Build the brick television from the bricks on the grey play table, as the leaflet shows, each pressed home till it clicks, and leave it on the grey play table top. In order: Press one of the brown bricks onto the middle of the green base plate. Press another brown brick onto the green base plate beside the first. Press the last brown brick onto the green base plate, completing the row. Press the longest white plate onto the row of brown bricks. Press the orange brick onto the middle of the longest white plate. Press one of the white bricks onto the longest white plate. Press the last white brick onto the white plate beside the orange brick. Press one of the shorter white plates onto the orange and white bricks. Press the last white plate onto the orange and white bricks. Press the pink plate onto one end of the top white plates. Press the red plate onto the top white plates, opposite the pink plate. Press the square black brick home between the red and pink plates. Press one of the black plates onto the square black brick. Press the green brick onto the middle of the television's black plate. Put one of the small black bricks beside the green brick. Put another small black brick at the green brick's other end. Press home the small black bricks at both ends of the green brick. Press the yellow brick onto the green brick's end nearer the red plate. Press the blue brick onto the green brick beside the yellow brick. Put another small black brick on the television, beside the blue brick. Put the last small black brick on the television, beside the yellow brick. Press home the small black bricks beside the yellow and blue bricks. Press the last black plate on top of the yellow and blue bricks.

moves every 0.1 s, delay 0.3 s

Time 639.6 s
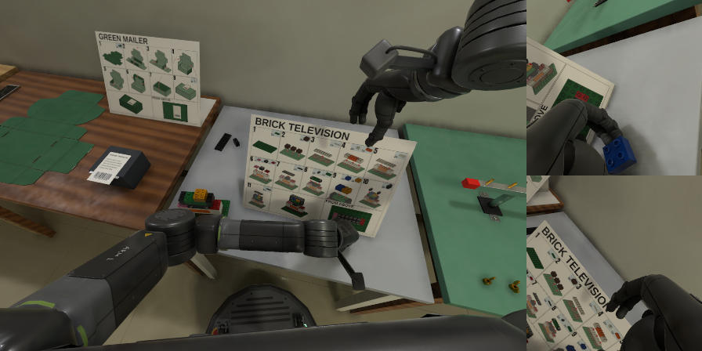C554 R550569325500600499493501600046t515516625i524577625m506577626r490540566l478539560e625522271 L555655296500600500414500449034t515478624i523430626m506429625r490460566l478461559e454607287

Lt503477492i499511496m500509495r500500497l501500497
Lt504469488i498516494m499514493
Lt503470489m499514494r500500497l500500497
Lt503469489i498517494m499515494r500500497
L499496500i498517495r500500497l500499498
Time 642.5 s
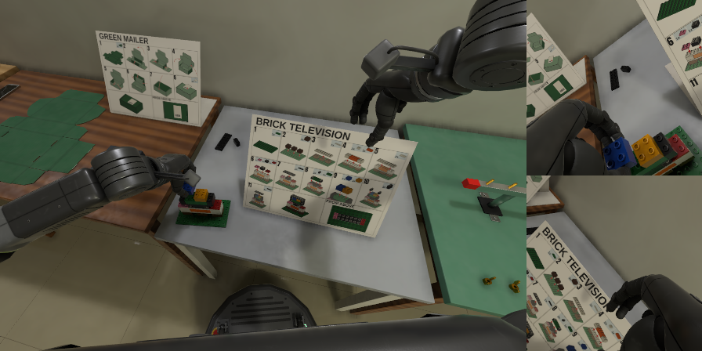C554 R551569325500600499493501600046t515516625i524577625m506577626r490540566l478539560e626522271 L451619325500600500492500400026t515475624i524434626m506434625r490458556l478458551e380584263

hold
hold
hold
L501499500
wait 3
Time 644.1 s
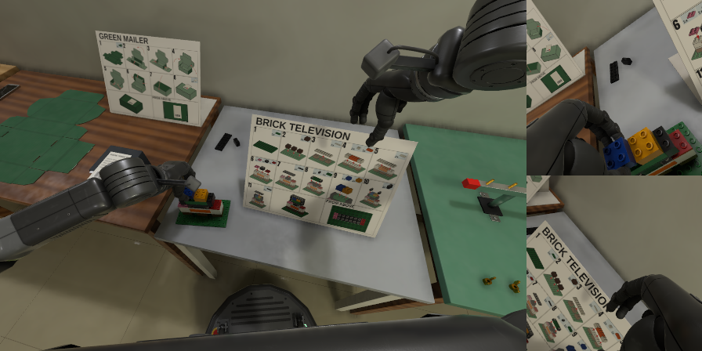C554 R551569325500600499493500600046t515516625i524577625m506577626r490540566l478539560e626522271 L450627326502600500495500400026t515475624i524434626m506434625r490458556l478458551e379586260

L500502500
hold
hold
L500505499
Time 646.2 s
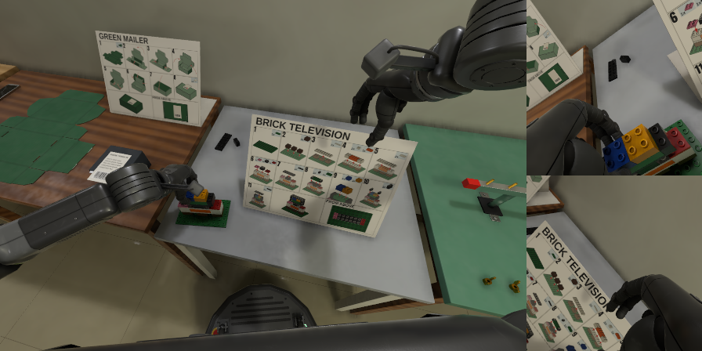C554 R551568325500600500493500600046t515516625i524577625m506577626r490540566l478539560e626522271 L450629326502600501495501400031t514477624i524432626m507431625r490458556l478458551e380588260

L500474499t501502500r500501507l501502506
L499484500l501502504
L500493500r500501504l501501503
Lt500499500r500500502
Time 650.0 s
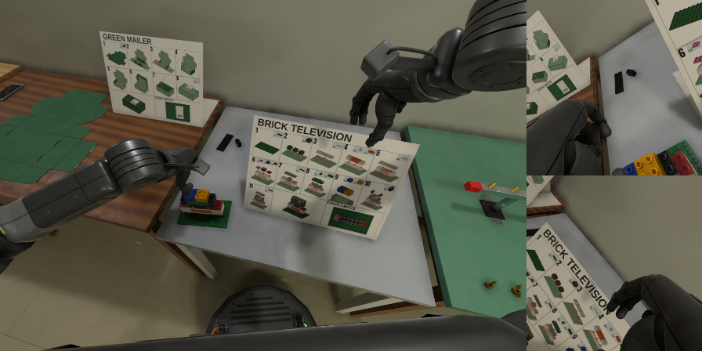C554 R551568326500600500493500600046t515516625i524577625m506577626r490540566l478539560e627522272 L455618330503600501496501400028t516482606i516422610m506456573r490460565l479461559e384586270

B542481564
B535483555
L498499497 B525488540
B513494521
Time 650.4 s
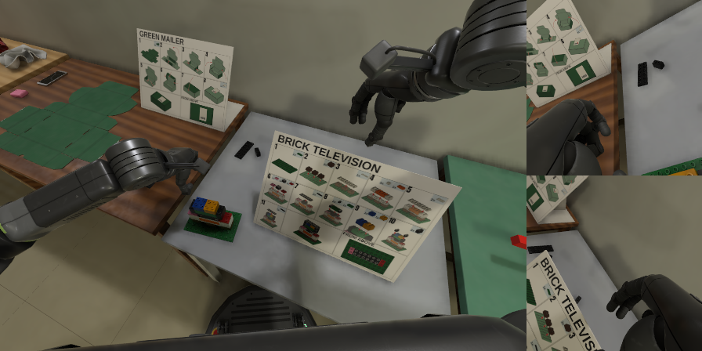C554 R550569326500600499493501600046t515516625i524577625m506577626r490540566l478539560e625522271 L455618330503600501496501400028t516483606i516424607m506456574r490460566l479461560e383586268

hold
hold
hold
hold
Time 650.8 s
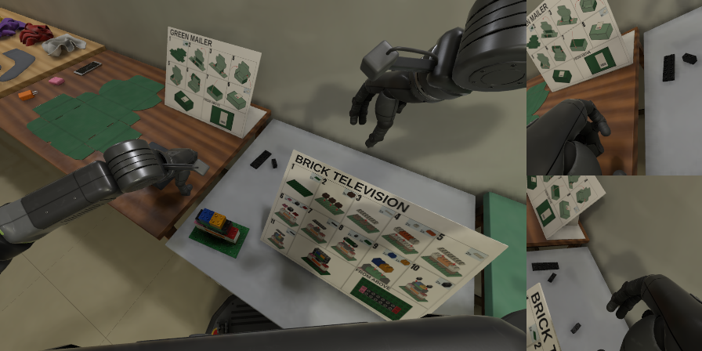C555 R550569324500600499492501600046t515516625i524577625m506577626r490540566l478539560e625522269 L455618329503600500496501400028t516483606i516423607m506456574r490460566l479461560e383586266

hold
hold
hold
hold
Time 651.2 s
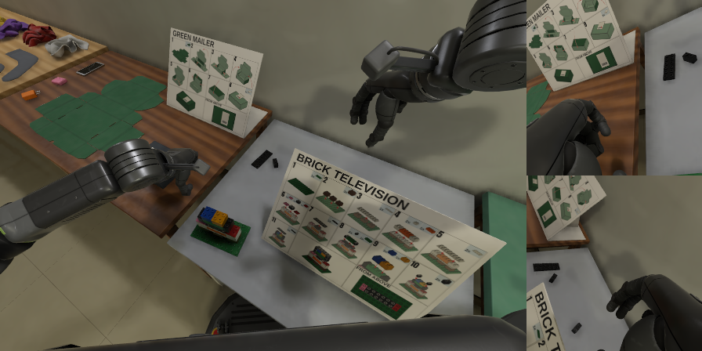C554 R551569325500600500493500600046t515516625i524577625m506577626r490540566l478539560e626522271 L455618330503600501496501400028t516483606i516423607m506456574r490460566l479461560e384586269

L502500501
L513503510500498498500
L527507521500496496500
L540512532500494494500
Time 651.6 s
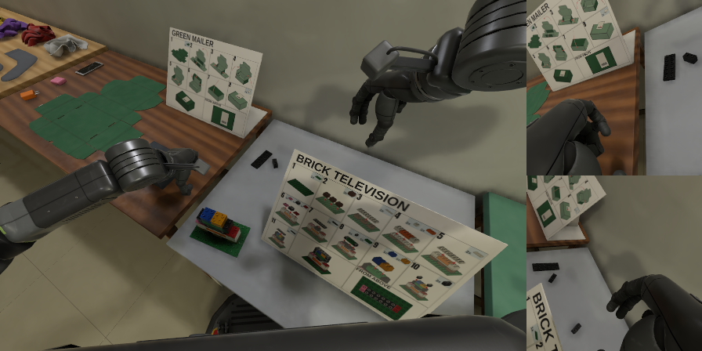C554 R551569325500600499493501600046t515516625i524577625m506577626r490540566l478539560e626522271 L455618330503600501496501400028t516483606i516423607m506456574r490460566l479461560e384586268

L548516538500494494500
L551519539500494494500
L551520539501494495500e551513528
L550523539501494495500e551511525
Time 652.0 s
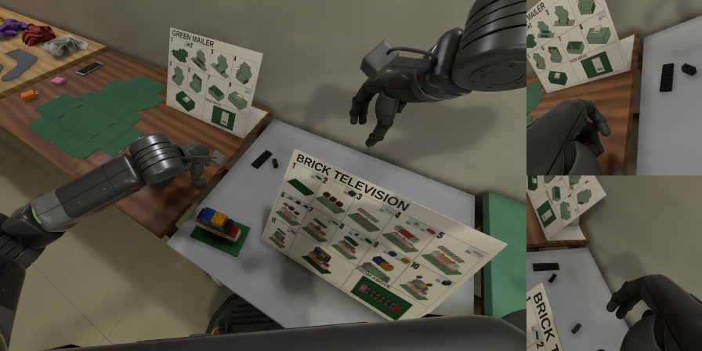C554 R551569325500600500493500600046t515516625i524577625m506577626r490540566l478539560e626522271 L465621337508600501501501400028t516483606i516423607m506456574r490460566l479461560e393591276

L550524539501495495500e553509521
L550526538501495494500e555508517
L548525538502494494500e555504514
L544527534502494495500
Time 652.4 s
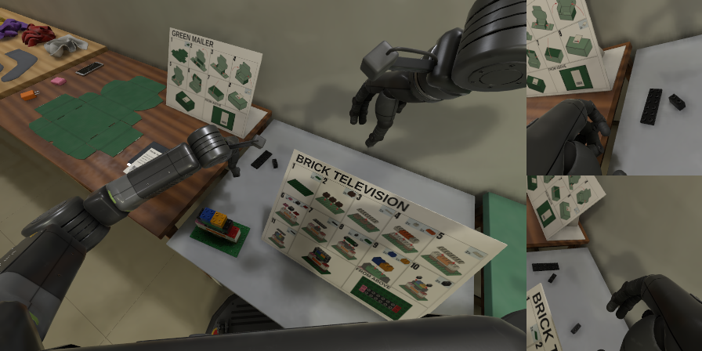C554 R550569325500600500493500600046t515516625i524577625m506577626r490540566l478539560e626522271 L485629353515599501509500400028t516483606i516423607m506456574r490460566l479461560e413597287

L538526530502495496500
L528525522502496496500
L518523514
L507515506
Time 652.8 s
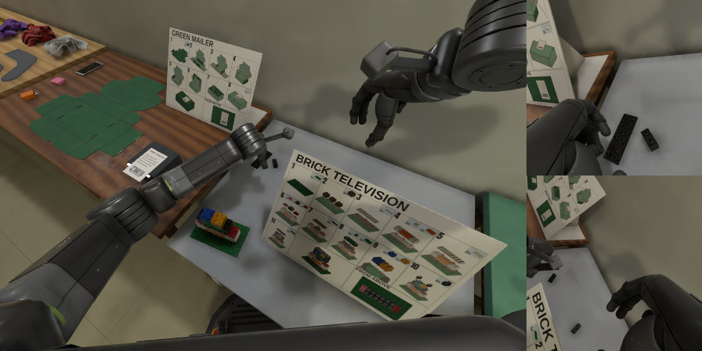C554 R550569325500600499493501600046t515516625i524577625m506577626r490540566l478539560e626522271 L505640368522598503516499401028t516483606i516423607m506456574r490460566l479461560e435599294

L502506502
hold
hold
hold
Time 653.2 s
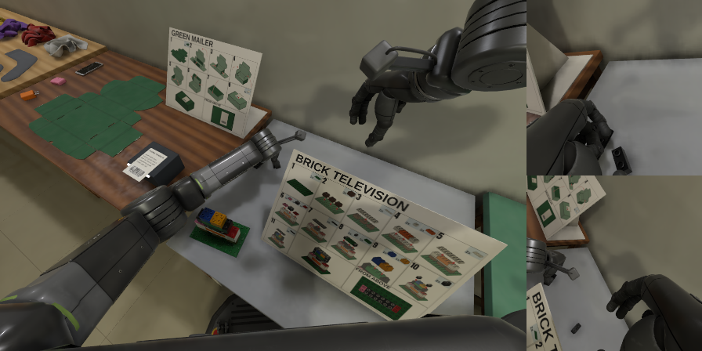C554 R550569325500600499493501600046t515516625i524577625m506577626r490540566l478539560e625522271 L514649375525597505519500402028t516483606i516423607m506456574r490460566l479461560e448599294

hold
hold
L498498499
hold
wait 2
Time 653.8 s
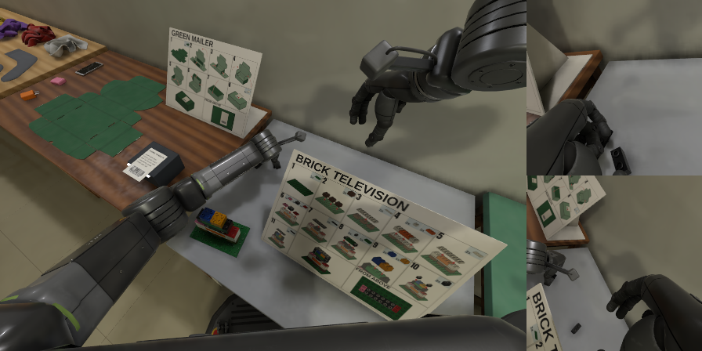C554 R550569325500600499493501600046t515516625i524577625m506577626r490540566l478539560e625522271 L514650375525597505519500402028t516483606i516423607m506456574r490460566l479461560e448599294

L500509499500500499500
L500519499e503500500
L500523499e503497502
L499517500e502494505
L499509499
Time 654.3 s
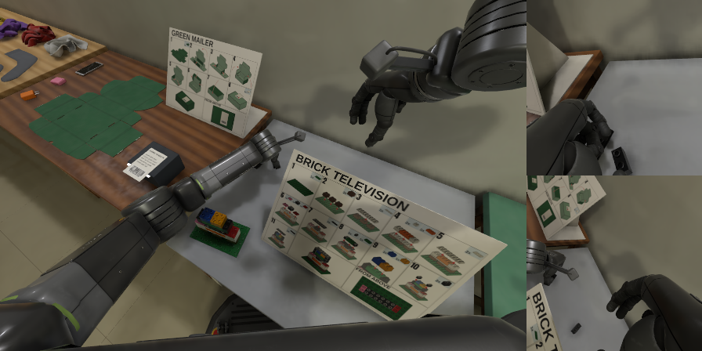C554 R550569325500600499493501600046t515516625i524577625m506577626r490540566l478539560e626522271 L514650375525597505519500402028t516483606i516423607m506456574r490460566l479461560e448600294

hold
hold
Lt500497500i500503500
Lt501492500i501508500
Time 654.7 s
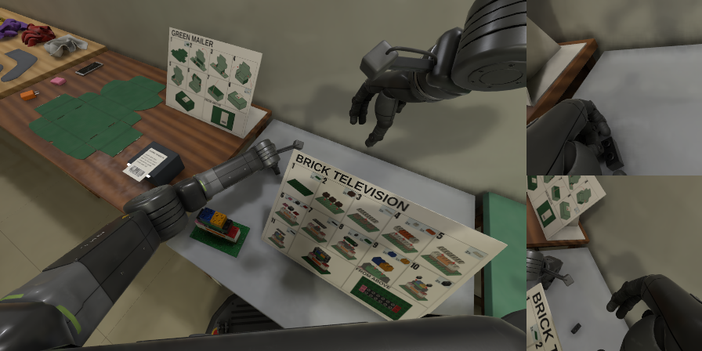C554 R550569325500600499493501600046t515516625i524577625m506577626r490540566l478539560e625522271 L514658375526597505520500402028t516483606i516423607m506456574r490460566l479461560e448598295

Lt501488500i501512500
Lt501491500i501512500
Lt501497500i500501500
Lt500502499i501503498m500500499r500500499l500500499
Lt500497497i502507495m500500497r500500497l500500497
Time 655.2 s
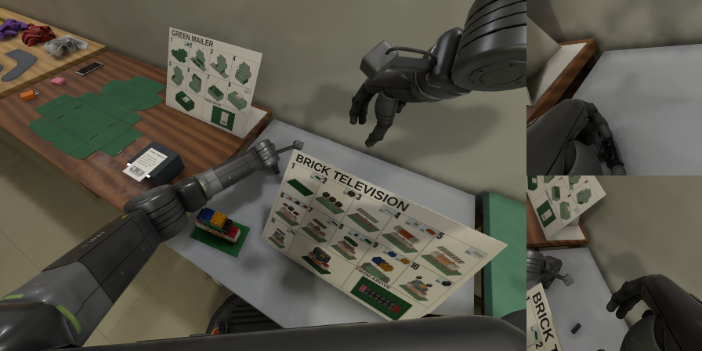C554 R550569325500600499493501600046t515516625i524577625m506577626r490540566l478539560e625522271 L514658375526597505519500402017t517475607i517431608m506456574r490460566l479461560e448598295

Lt500493497i502511495l501500497
Lt500492497i501509496m500500497r500500497
Lt501489496i502513496m500500497r500500497l501499498
L499496499m500500497l500500498
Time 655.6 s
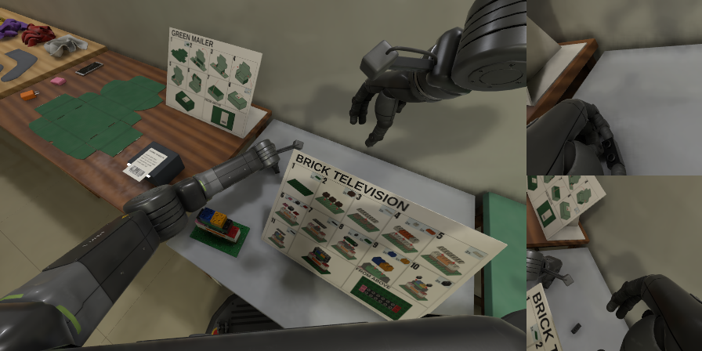C554 R550569325500600499493501600046t515516625i524577625m506577626r490540566l478539560e626522271 L514658375526597505519500402017t517476606i518433607m506456573r490460565l478461558e448598295

L499484500m500500497r500500497l500500498
L498470499i502513494m500500497l500500498
L495463495500503500500m500500497r500499497l500499498
L490466488500505500500
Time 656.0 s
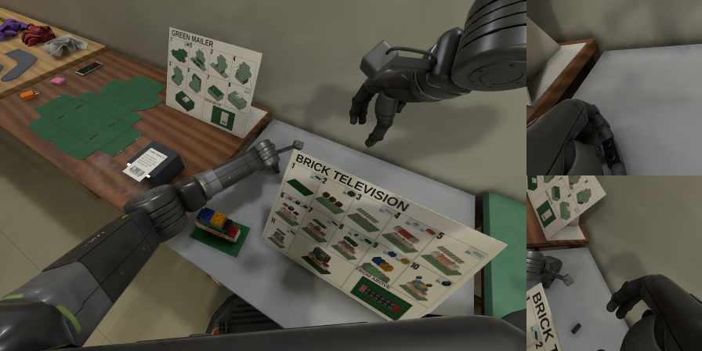C554 R550569325500600499493501600046t515516625i524577625m506577626r490540566l478539560e625522271 L514658375526597505519500402016t517475607i518433608m506456569r490460561l479460555e448598295

L484471481500507500500m500500497r500499498l500499498e465495500
L479478475500508500500
L475484472499509500500
L475488471499509500500m500499499r500499499l500499499
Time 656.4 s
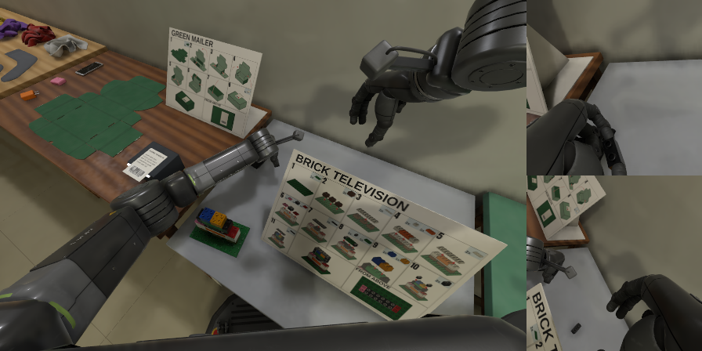C554 R550569325500600499493501600046t515516625i524577625m506577626r490540566l478539560e625522271 L512646373526597505516500401016t518475607i518433608m506456565r490459558l478459553e441596296

L475489471499508500500
L475490470500508500500
L475490470500508500500r499499499
L475489470499508500500e463493486
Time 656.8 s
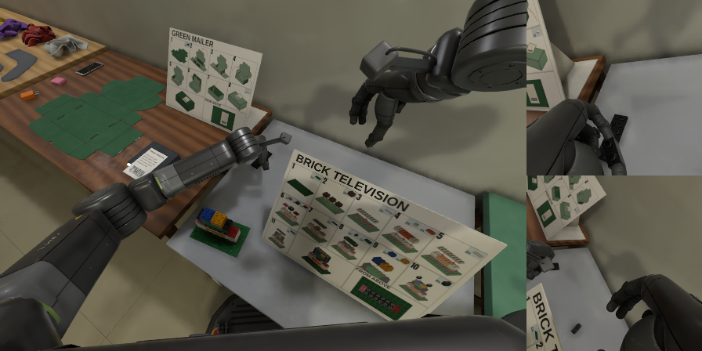C554 R550569325500600499492501600046t515516625i524577625m506577626r490540566l478539560e626522271 L503639363526597502505500400016t518475607i518433608m506456563r490459557l478458551e425596293

L475488471499508500500
L474488471499508500500
L475488471500508499500
L475488471500508499500
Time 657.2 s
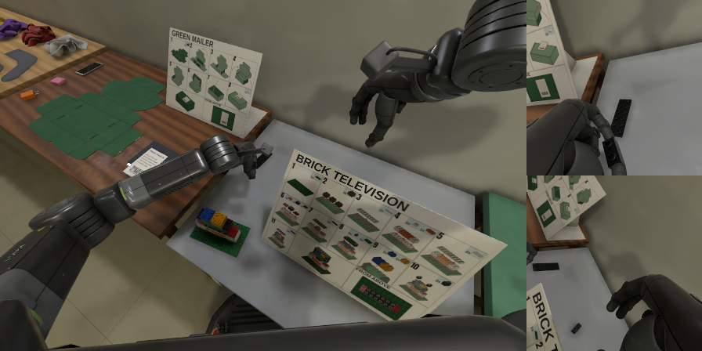C554 R550569325500600499492501600046t515516625i524577625m506577626r490540566l478539560e626522271 L494635351526597499494500400016t518475607i518433608m506455563r490457556l478458551e411595288

L476487471500507500500
L476487471499507500500
L476486471499507500500
L476486472500508500500
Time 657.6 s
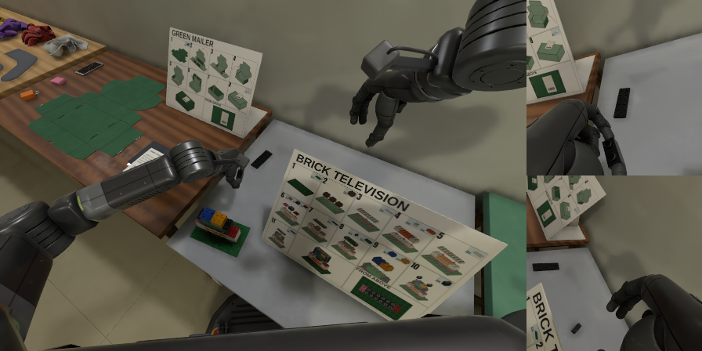C554 R551569325500600499493501600046t515516625i524577625m506577626r490540566l478539560e626522271 L484630340526597496483501401016t518475607i518433608m506455563r490457556l478458551e397592280

L475486472500508500500
L476487472500508500500e472477474
L476489471499508500500
L476492472499508500500
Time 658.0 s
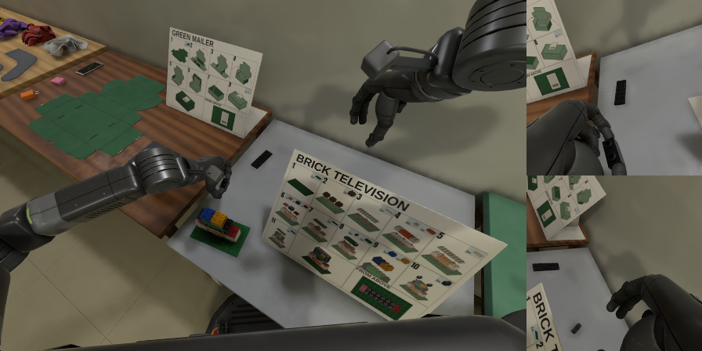C554 R551569325500600499493501600046t515516625i524577625m506577626r490540566l478539560e626522271 L474625328525597494474500404016t518475607i518433608m506455563r489457556l478458551e385586271

L479502476499507500500
L484511481500505500500
L492511489500503500500
hold
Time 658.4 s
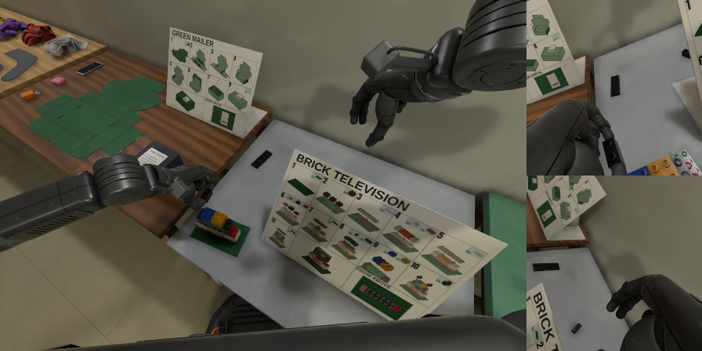C554 R551569325500600499493501600046t515516625i524577625m506577626r490540566l478539560e626522271 L465621317524597491463500407016t518475607i518433608m506455563r489457556l478458551e375577260

hold
L500500501
hold
hold
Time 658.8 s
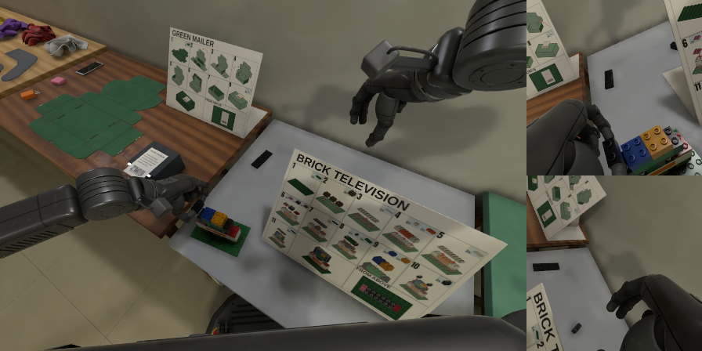C554 R551569325500600500493500600046t515516625i524577625m506577626r490540566l478539560e626522271 L461624312524597490458501409016t518475607i518433608m506455563r490457556l478458551e372575253

hold
L500500501
hold
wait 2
L500503500500498499500
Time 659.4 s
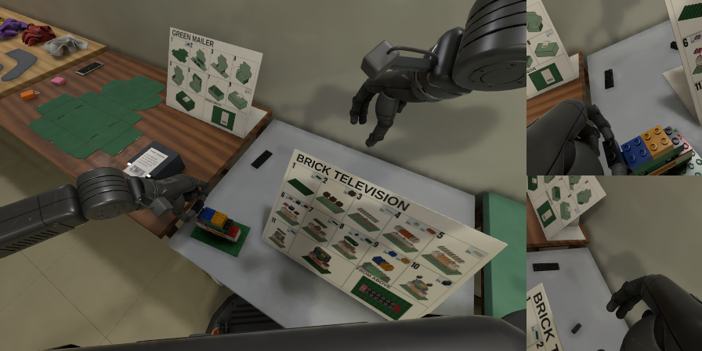C554 R551569325500600500493500600046t515516625i524577625m506577626r490540566l478539560e626522271 L461624312524597490459500409016t518475607i518433608m506455563r489457556l478458551e372575253

L499507501501496499500
L499513501501496499500
L500515500
L501513499
L501508500
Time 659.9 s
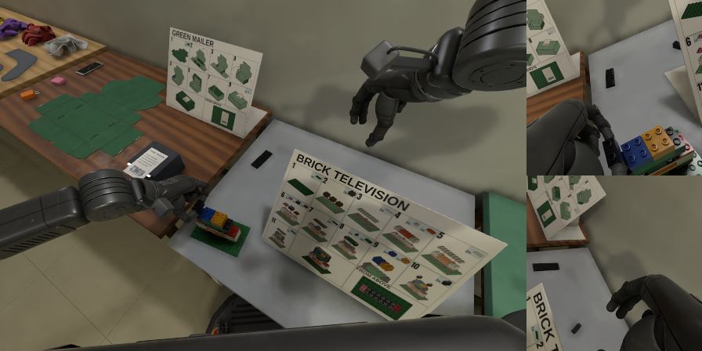C554 R551569325500600500493500600046t515516625i524577625m506577626r490540566l478539560e626522271 L461626312525596490461501408016t518475607i518433608m506455563r489457556l478458551e372575253

L501505500
L501503500
L500502500
L500501500
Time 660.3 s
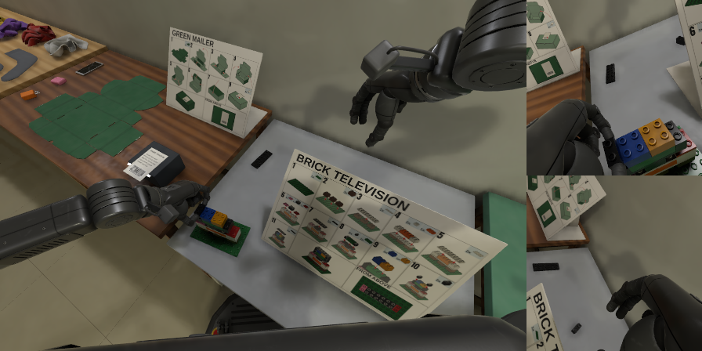C554 R551569325500600500493500600046t515516625i524577625m506577626r490540566l478539560e626522271 L461631312525596491462501407016t518475607i518433608m506455563r489457556l478458551e372578252

hold
L500501500
hold
hold
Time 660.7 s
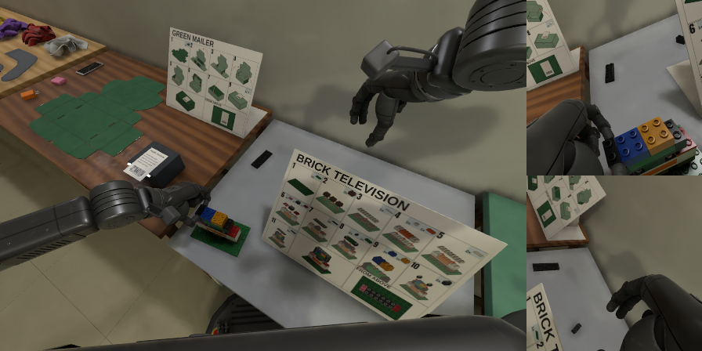C554 R551569325500600500493500600046t515516625i524577625m506577626r490540566l478539560e626522271 L461632312525596492462502407016t518475607i518433608m506455563r489457556l478458551e373578252

Ri499501501m500499499
Rt500493501i498508502m499490495
Rt500483501i496517501m499477480
Rt501480499i494523498m500471463
Rt500480497i494515498m501479460
Ri495510497m501491472
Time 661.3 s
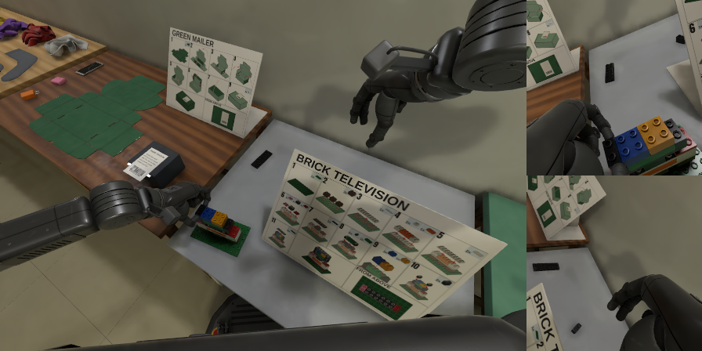C554 R551569325500600500493500600050t515512626i523583627m506570622r490540566l478539560e626522271 L461632312525596492462502407016t518475607i518433608m506455563r489457556l478458551e373578252

hold
Rm500500495
hold
hold
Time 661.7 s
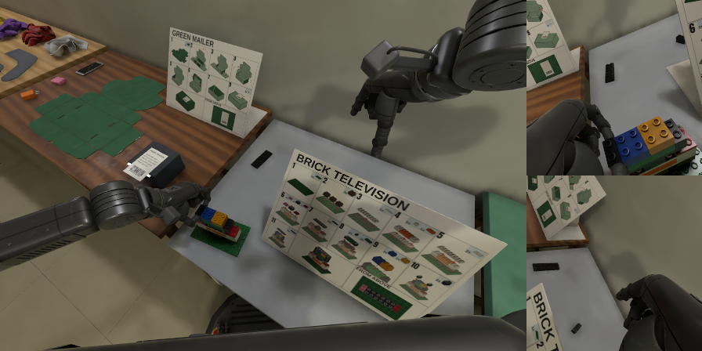C554 R551569325500600500493500600069t515489623i516603625m506543577r490540566l478539560e626522271 L461632312525596492462502407016t518475607i518433608m506455563r489457556l478458551e373578252

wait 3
R504512506499502500500t501508502i500497501 L500500500t500493498i501510496
R509525512498505500500t500514502i500491501 Lt500498499i500503499
R513533515497506500500t500514499i500489500 Lt500501500i500499500
R515532514498505500500t500511495i500490496 L500499500t500502500
